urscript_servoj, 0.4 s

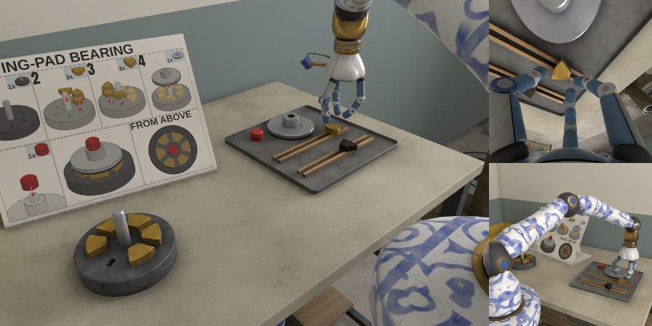R joints 13 62 -33 60 32 66 44, 592 -287 60, -1 1 -100, 2 -100 -1, 35, tips 0 -49 146, 12 7 147, -12 7 147. Torso joints 510. Base. Camera 27 452 479, 67 -52 -53, -62 -78 -3
servoj([0.2223, 1.0907, -0.5773, 1.0546, 0.5617, 1.1504, 0.7753])
rq_move(193)
set_thumb([0.000, -0.049, 0.146])
set_index([0.012, 0.007, 0.147])
set_middle([-0.012, 0.007, 0.147])
set_torso([0.510])
set_base([0.000, 0.000, 0.0000])

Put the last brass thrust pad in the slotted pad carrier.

servoj([0.2236, 1.1006, -0.5760, 1.0512, 0.5661, 1.1421, 0.7833])
